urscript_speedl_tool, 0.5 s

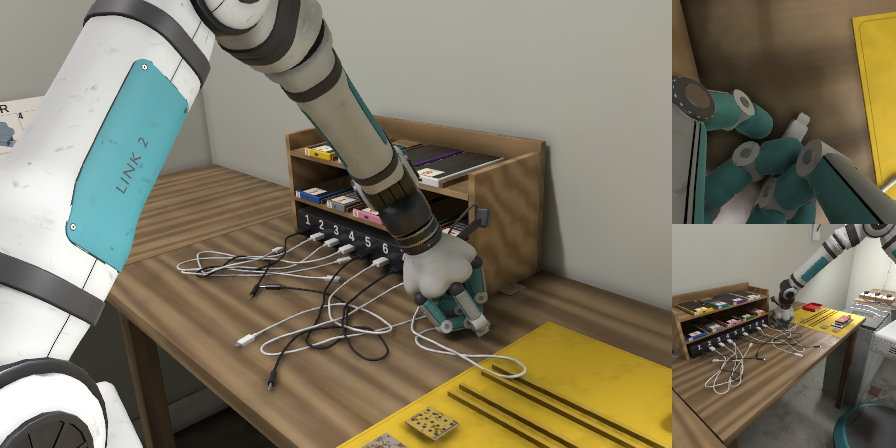R 160 461 811, 46 89 2, -36 21 -91, 21, tips 0 -26 136, -21 7 91, 10 11 130, 14 0 116, 11 -11 115. Base. Camera 459, -2 34 94, 100 7 0

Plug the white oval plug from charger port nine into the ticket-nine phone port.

speedl(in_tool([0.000, 0.000, 0.000, 0.00, 0.00, 0.00]), a=5)
rq_move(255)
set_thumb([0.000, 0.024, -0.012])
set_index([0.000, 0.000, 0.000])
set_middle([0.000, 0.000, 0.000])
set_ring([0.000, 0.000, 0.000])
set_little([0.000, 0.000, 0.000])
set_base([0.000, 0.000, 0.000])
